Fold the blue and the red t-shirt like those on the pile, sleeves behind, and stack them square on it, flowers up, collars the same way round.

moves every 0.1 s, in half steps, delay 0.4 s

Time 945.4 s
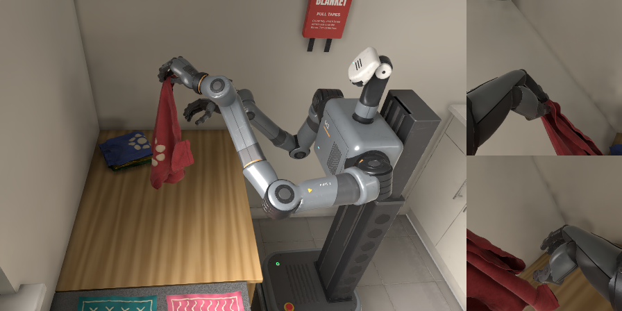C540 R472703547437537432426500568048t517514624i526579625m506579624r485579621e589747566 L456640514434562543551579466000t515463624i524451625m506451626r487452621e542677420

hold
hold
hold
hold
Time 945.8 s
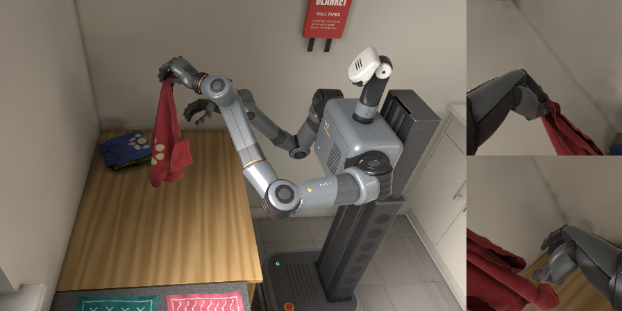C540 R472703547437537432426500568048t517514624i526579625m506579624r485579621e589747566 L456640514434562543551579466000t515463624i524451625m506451626r487452621e542677420

hold
hold
R498500496t500496500i500504500m500504500r500504500
R494500492
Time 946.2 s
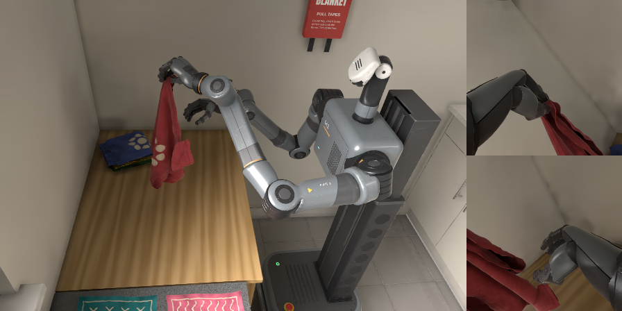C540 R472703547437537432426500568048t517514624i526579625m506579624r485579621e589747566 L456640514434562543551579466000t515463624i524451625m506451626r487452621e542677420

R487502486r500504500
R483504481
R479506479 L500500500
R478506475
R478506475e481498493
R477506473e482494504
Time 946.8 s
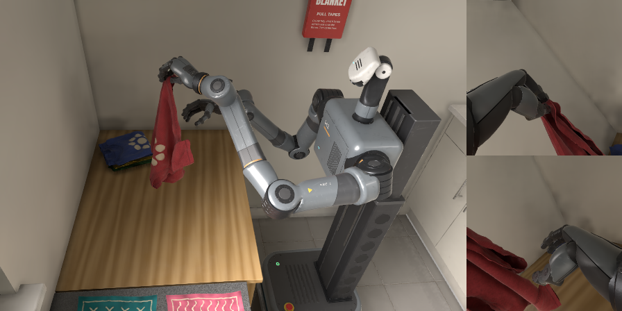C540 R471703545437537432426500568055t517511624i527582625m506582624r484582621e587746566 L456640514434562543551579466000t515463624i524451625m506451626r487452621e542677420

R476504476e481494502
R478506475e482496495
R478506475e481494502
R477504473e480494500
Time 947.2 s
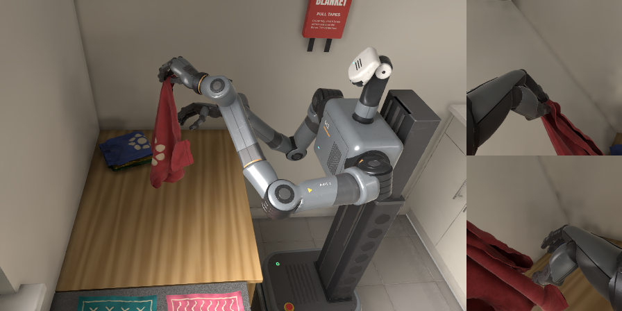C540 R466705540437538432426500568055t517511624i527582625m506583624r484583621e584746563 L455640514434562543551579466000t515463624i524451625m506451626r487452621e542677420

R476506476
R478506475
R481504478
R482502480
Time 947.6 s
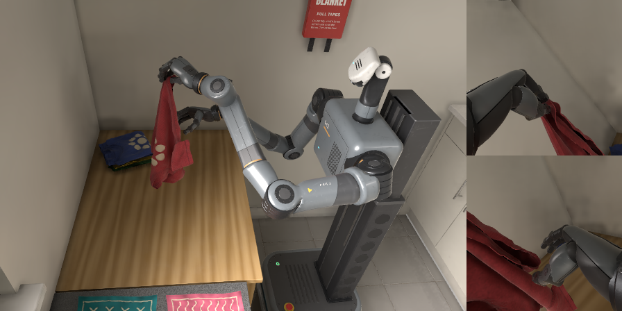C540 R461706534437537432426500568055t517511624i527582625m506583624r484583621e579745563 L455640514434562543551579466000t515463624i524451625m506451626r487452621e542677420

R487504486
R491502491
hold
R499500498
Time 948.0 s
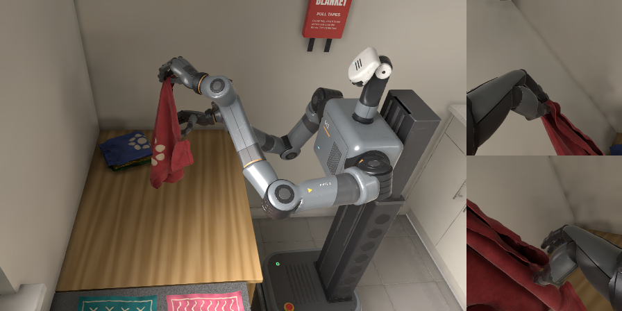C540 R456707529437537432426500568055t517511624i527582625m506583624r484583621e575744561 L455640514434562543551579466000t515463624i524451625m506451626r487452621e542677420

hold
hold
hold
hold
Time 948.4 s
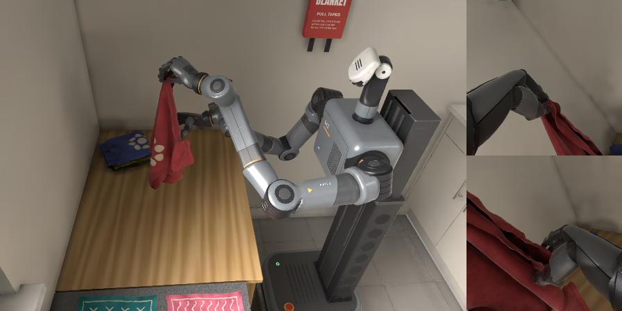C540 R454707527437537432426500568055t517511624i527582625m506583624r484583621e574744559 L455640514434562543551579466000t515463624i524451625m506451626r487452621e542677420

hold
hold
hold
hold
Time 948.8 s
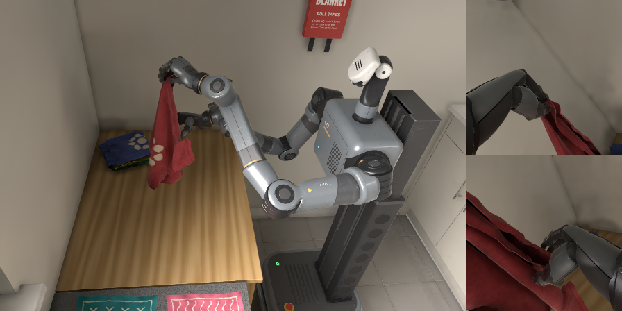C540 R453707527437537432426500568055t517511624i527582625m506583624r484583621e574744559 L455640514434562543551579466000t515463624i524451625m506451626r487452621e542677420

Rt500503500i500498500m500498500r500498500
Rt500506500i500495500m500495500r500495500
hold
Rt500505500i500495500m500495500r500495500
Rt500504500i500495500m500495500r500495500
Rt500504500i500495500m500495500r500495500
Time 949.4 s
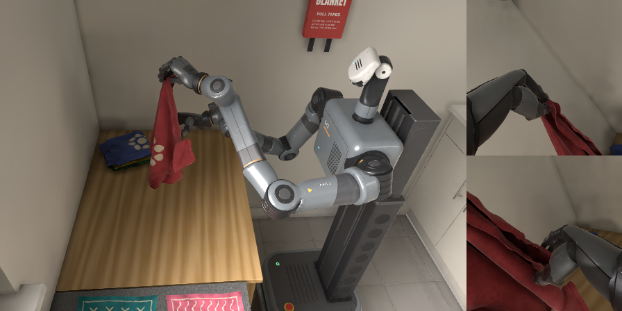C540 R454707527437537432426500568055t517511624i527582625m506582624r484583621e574744559 L455640514434562543551579466000t515463624i524451625m506451626r487452621e542677420

Ri500495500m500495500r500495500
Rt500504500i500495500m500495500r500495500
Rt500504500i500495500m500495500r500495500
Rt500504500i500495500m500496500r500496500
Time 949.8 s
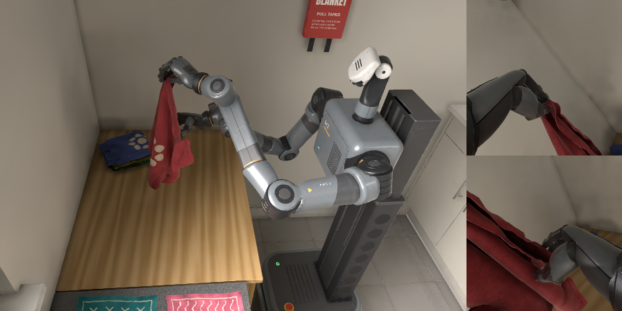C540 R454707527437537432426500568042t517517624i526576625m506576624r485577621e574744559 L455640514434562543551579466000t515463624i524451625m506451626r487452621e542677420

Rt500504500i500495500m500496500r500496500
Rt500504500i500495500m500496500r500496500
Rt500505500i500495500m500496500r500496500
Rt500505500i500495500m500495500r500496500
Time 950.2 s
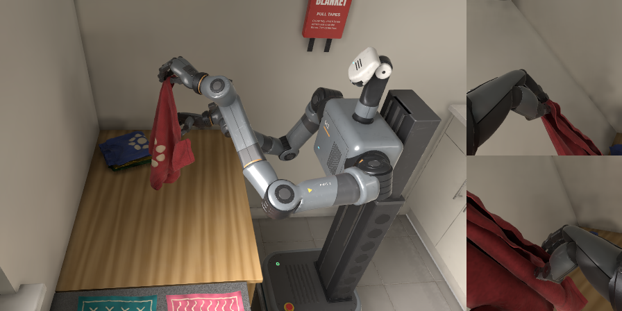C540 R454707527437537432426500568032t517521624i526570625m506570624r485571621e574744559 L455640514434562543551579466000t515463624i524451625m506451626r487452621e542677420

Rt500505500i499495500m500495500r500496500
Rt500505500i499495500m500495500r500496500
Rt500505500i499494500m500495500r500496500
Rt500505500i499494500m500495500r500496500
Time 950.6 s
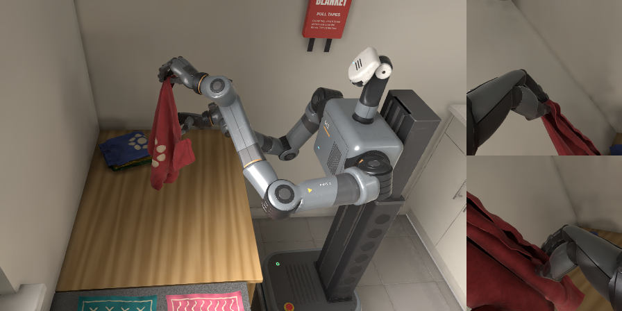C540 R453707527437537432426500568022t517526624i525564625m506565624r486566621e574744559 L455640514434562543551579466000t515463624i524451625m506451626r487452621e542677420

Rt500505500i499494500m500495500r500495500
Rt500505500i499494500m500495500r500495500
Rt500505500i499494499m500495500r500495500
Rt500505500i500494499m500495500r500495500
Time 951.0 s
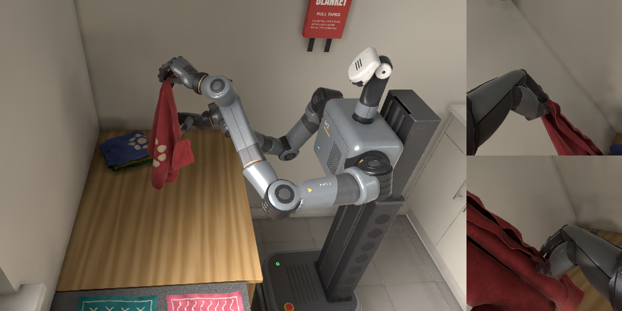C540 R454707527437537432426500568010t517532624i524558625m506559624r486561621e574744559 L455640514434562543551579466000t515463624i524451625m506451626r487452621e542677420

Rt500507500m500494500r500495500
Rt501507498m500498499r501494500
Rt502522492i499487495m500493496
Rt505535484i498481491m500489494
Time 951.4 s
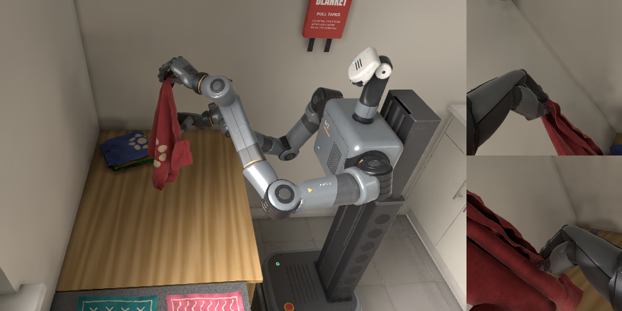C540 R454707527437537432426500568001t517536624i524552625m506554625r487555621e574744559 L455640514434562543551579466000t515463624i524451625m506451626r487452621e542677420

Rt506540481i498478489m500487494r500498500
Rt506539481
Rm500487493
hold
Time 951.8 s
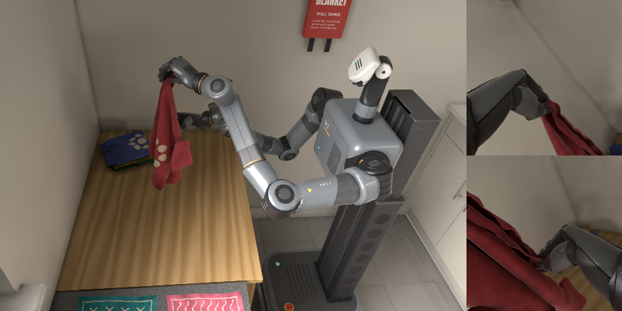C540 R454707527437537432426500568000t516536625i524550625m506552625r487549621e574744559 L455640514434562543551579466000t515463624i524451625m506451626r487452621e542677420

hold
hold
R500498500
hold
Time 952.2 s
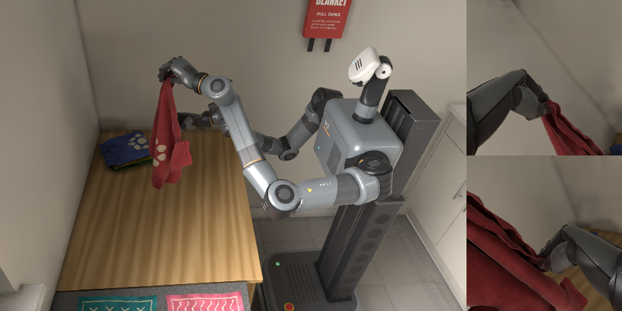C540 R454707527437537432426500568000t516538624i524551625m506552626r487547621e574744559 L455640514434562543551579466000t515463624i524451625m506451626r487452621e542677420

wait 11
R503496501503498501500 L503500492
R504494500507498501500 L506500484
R507492501511496504500 L510500474499498498500
R507488501514492507500 L512500464499496498500
R508484503518492505500 L516500458499494498500
R511480504520492506500 L516502453498494496500e517498459
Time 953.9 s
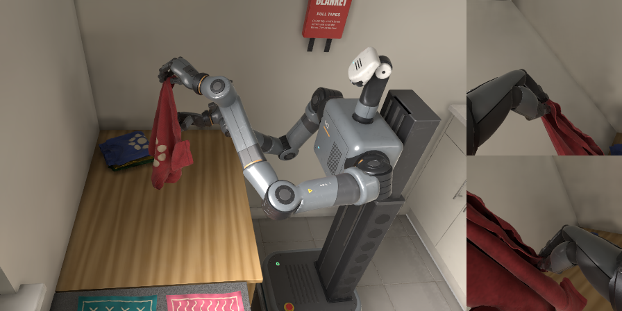C540 R454707527437538432426498567000t516538624i524551625m506552626r487547621e574744560 L456640513434562543551579466000t515463624i524451625m506451626r487452621e543677419

R510480502521490508500 L518502452498496496500e517494459
R510480502521490508500 L518502452498496496500e519500460
R509478500521490508500 L518502452498494496500e520500462
R509478500521490508500 L517506455498494496500
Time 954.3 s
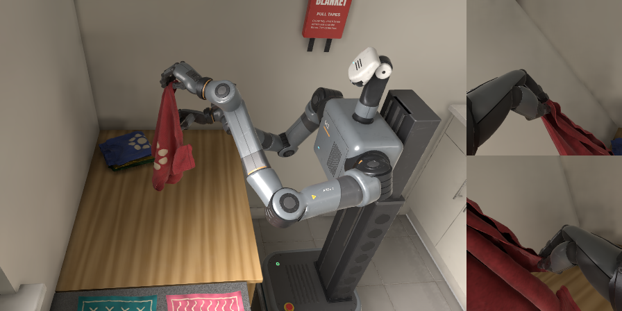C540 R455704527439544434423488563000t515538624i524551625m506552626r487547621e573743564 L459641505434563541554578467000t515463624i524451625m506451626r487452621e545678413

R509478500520490506500 L517506455499494498500
R512476501521490508500 L517506455499496498500
R511474500521490508500 L517508455498496496500
R510472498520492506500 L518510457498494496500
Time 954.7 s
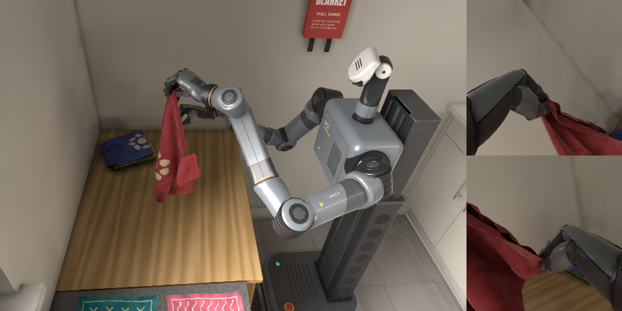C540 R457700528441550437420473554000t515538624i524551625m506552626r487547621e572740571 L462641494434565537557576469000t515463624i524451625m506451626r487452621e549678405

R511470495520492506500 L516510458497494497500
R511470495521490508500e487476534 L516514458498494496500
R509472496521490508500 L517512459498494496500
R511470495521490508500 L516514462498496496500
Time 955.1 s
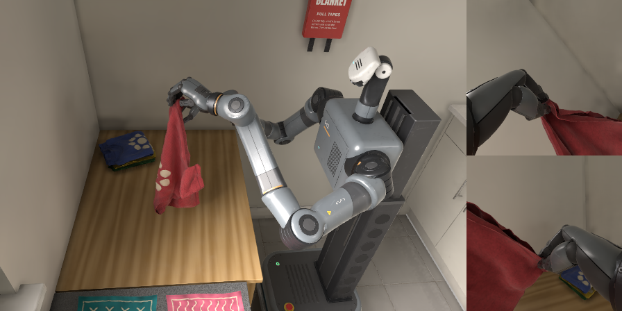C540 R460695528442557442418461543000t515538624i524551625m506552626r487547621e570737577 L466643484433566534559575471000t515463624i524451625m506451626r487452621e554679397

R511470495521490508500 L516514462498496496500
R512470492521490508500 L515514460498494496500
R511466491520490506500 L516516462498494496500e530500473
R513466490520490506500 L517516464498494496500e533500472
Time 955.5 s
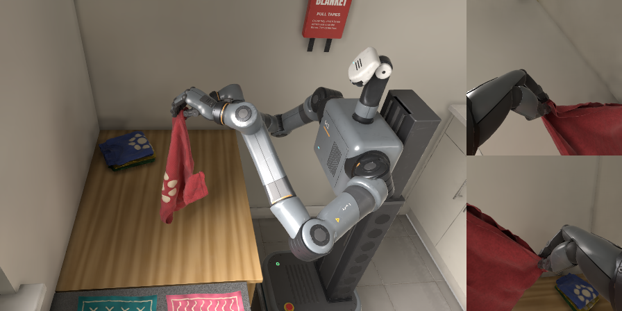C540 R462689527443563447418450530000t515538624i524551625m506553626r487547621e567732584 L470646475433568531562573472000t515463624i524451625m506451626r487452621e560680391

R512466488521492508500 L515518465498494496500e532502474
R512466488521492508500 L516518467e531504477
R512466488521490508500 L516518467497494499500e530504480
R511466486521490508500 L515518469497494497500e530500480
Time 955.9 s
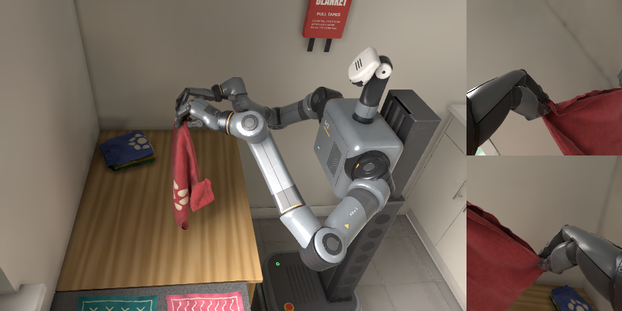C540 R464683526443568454420442515000t515538624i524551625m506553626r487547621e563726589 L473650467434570528565572474000t515463624i524451625m506451626r487452621e566681385

R512464483521490508500 L514518472498494496500
R514464483520490506500 L514518472498494496500
R514464483520490506500 L514520472498494496500
R513466481520492506500 L514520472498496496500
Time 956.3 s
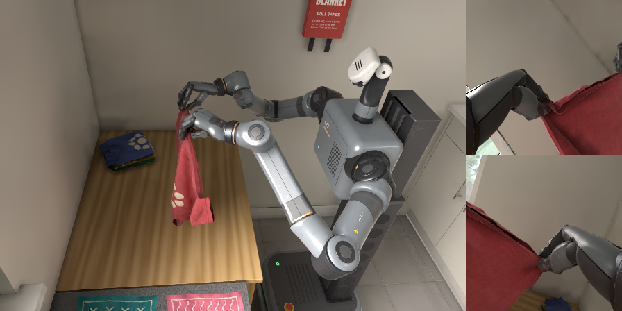C540 R467675523441571461423436500000t515538624i524551625m506553626r487547621e559719593 L476654459434571524567570476000t515463624i524451625m506451626r487452621e573682380

R511468482519492507500 L513518475498496496500
R510470484516492506500 L511516482499496498500
R508478488513494505500 L509512487499496498500
R505484491508496503500 L505508491
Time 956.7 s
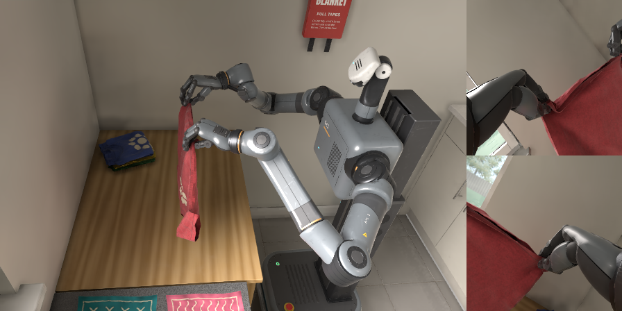C540 R470668520440573469427433484000t515538624i524551625m506553626r487547621e554711596 L479658453435573520570568478000t515463624i524451625m506451626r487452621e579682376

R503492497 L502504495
hold
hold
hold
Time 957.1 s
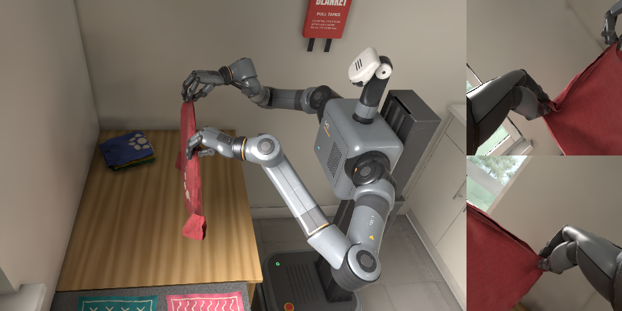C540 R472663517438574474431433473000t515538624i524550625m506553626r487547621e550704596 L482661449435574518571567480000t515463624i524451625m506451626r487452621e584683374

hold
hold
hold
hold
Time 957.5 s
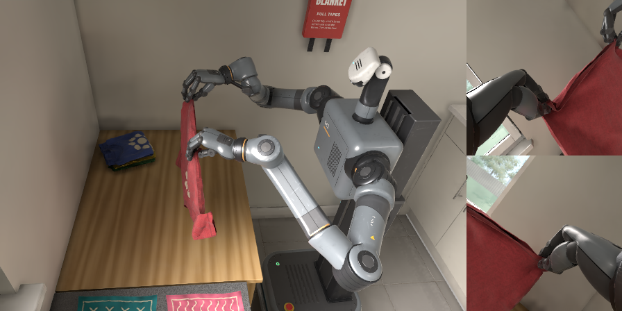C540 R472662516438574474431433472000t514538624i524550625m506553626r487547621e550703596 L482662448436574518571567480000t515463624i524451625m506451626r487452621e585683374

hold
hold
hold
hold
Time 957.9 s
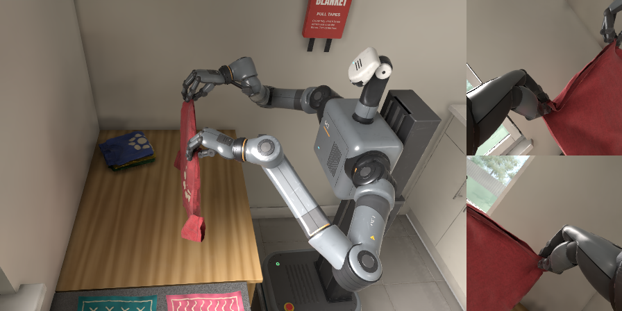C540 R472662516438574474431433472000t514538624i524550625m506553626r487547621e550704596 L482662448436574518571567480000t515463624i524451625m506451626r487452621e585683374

hold
hold
hold
hold
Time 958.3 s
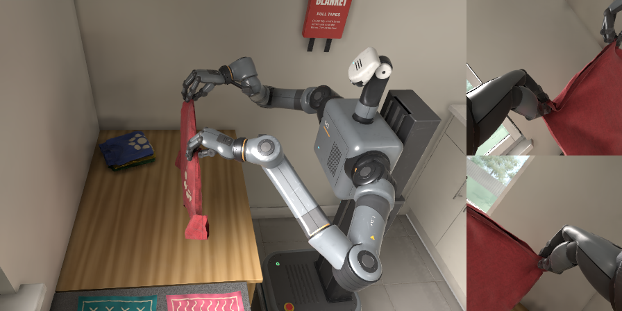C540 R472662516438574474431433472000t514538624i524550625m506553626r487547621e550704596 L482662448436574518571567480000t515463624i524451625m506451626r487452621e585683374

hold
hold
hold
hold
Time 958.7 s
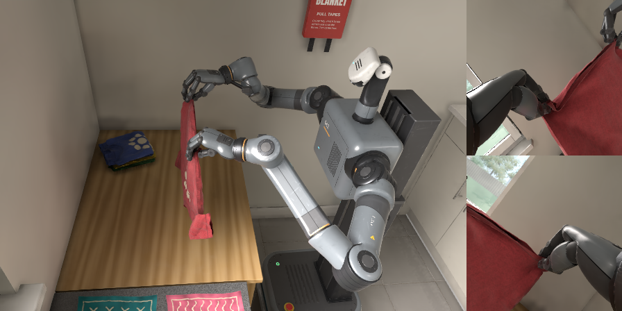C540 R472662516438574474431433472000t514538624i524550625m506553626r487547621e550704596 L482662448436574518571567480000t515463624i524451625m506451626r487452621e585683374

hold
hold
B499500500
B492500500
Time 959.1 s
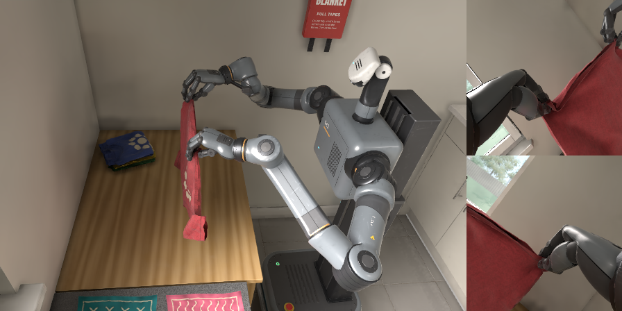C540 R472662516438574474431433472000t514538624i524550625m506553626r487547621e550704596 L482662448436574518571567480000t515463624i524451625m506451626r487452621e585683374

B480500499
R508496499501500502500 B466500497
B455501491
B446501490
B441502492
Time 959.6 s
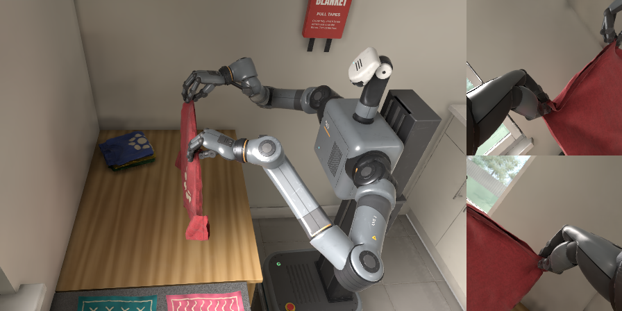C540 R473663515439575473431433471000t514538624i524550625m506553626r487547621e550704596 L483663447436575518572567480000t515463624i524451625m506451626r487452621e587683373

R499500503 B438502494
B439502495
B443502497
B449502498
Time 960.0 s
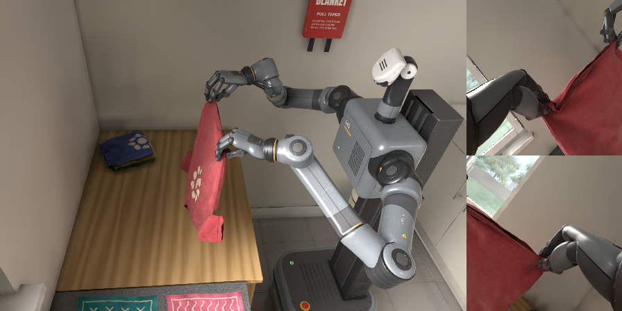C540 R494662518438574474432433471000t514538624i524550625m506553626r487547621e568704598 L505662451435574518572567480000t515463624i524451625m506451626r487452621e606683376

B458502500
B470502501
B484502502
hold
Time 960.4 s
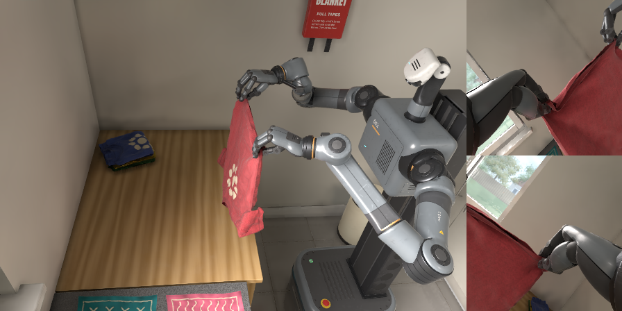C540 R521662523438574474432433472000t514538624i524550625m506553626r487547621e595704603 L530662456435574518571567480000t515463624i524451625m506451626r487452621e631683380

L490506498
hold
hold
hold
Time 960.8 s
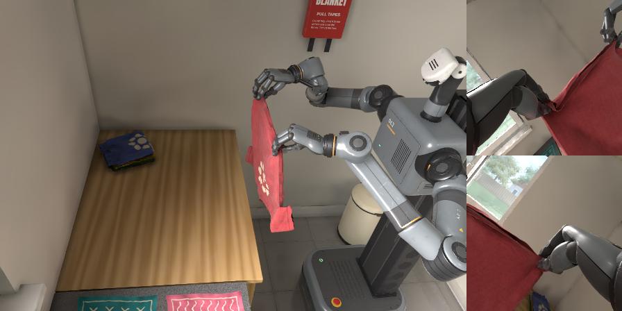C540 R532661526437574475432432472000t514538624i524550625m506553626r487547621e609704605 L542661458435574518571567479000t515463624i524451625m506451626r487452621e644683383

hold
hold
hold
B500500500
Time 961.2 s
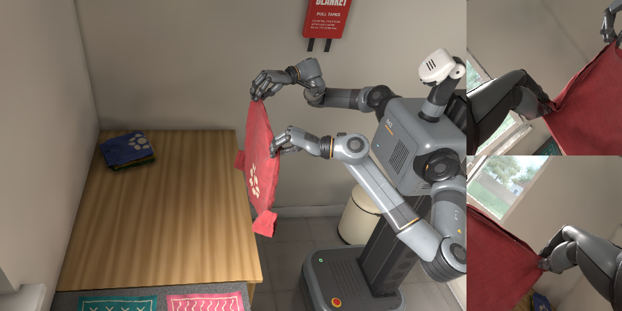C540 R531662525438574474431433472000t514538624i524550625m506553626r487547621e609704605 L541662457436574518572567480000t515463624i524451625m506451626r487452621e644683382

hold
hold
hold
hold
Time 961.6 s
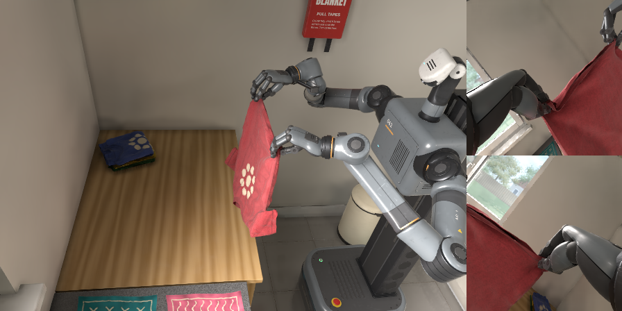C540 R531662525438574474431433472000t514538624i524550625m506553626r487547621e609704605 L541662457436574518572567480000t515463624i524451625m506451626r487452621e644683382

hold
hold
hold
hold
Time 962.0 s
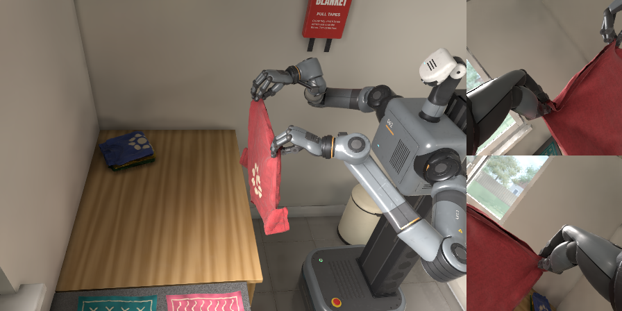C540 R531662525438574474431433472000t514538624i524550625m506553626r487547621e609704605 L541662457436574518571567480000t515463624i524451625m506451626r487452621e644683382

hold
hold
hold
hold
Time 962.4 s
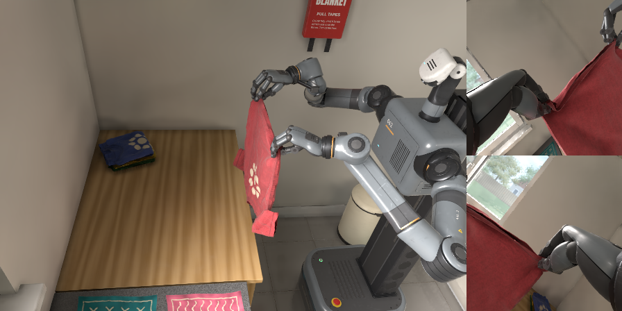C540 R531662525438574474431433472000t514538624i524550625m506553626r487547621e609704605 L541662457436574518571567480000t515463624i524451625m506451626r487452621e644683382

hold
hold
hold
hold
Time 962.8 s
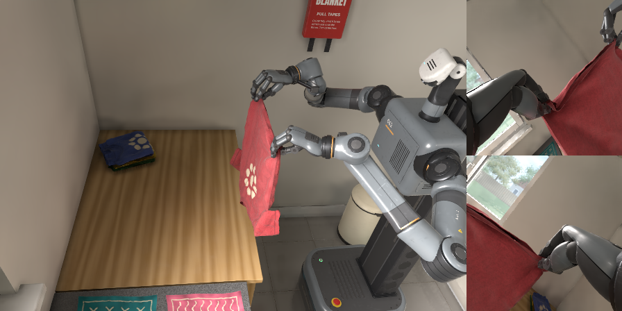C540 R531662525438574474431433472000t514538624i524550625m506553626r487547621e609704605 L541662457436574518571567480000t515463624i524451625m506451626r487452621e644683382

hold
hold
hold
hold
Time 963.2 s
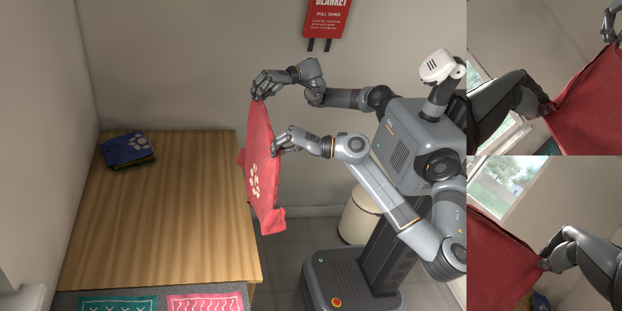C540 R531662525438574474431433472000t514538624i524550625m506553626r487547621e609704605 L541662457436574518571567480000t515463624i524451625m506451626r487452621e644683382

hold
hold
hold
hold
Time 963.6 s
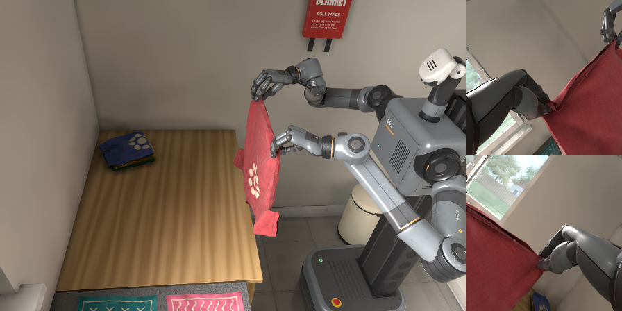C540 R531662525438574474431433472000t514538624i524550625m506553626r487547621e609704605 L541662457436574518571567480000t515463624i524451625m506451626r487452621e644683382

hold
hold
hold
hold
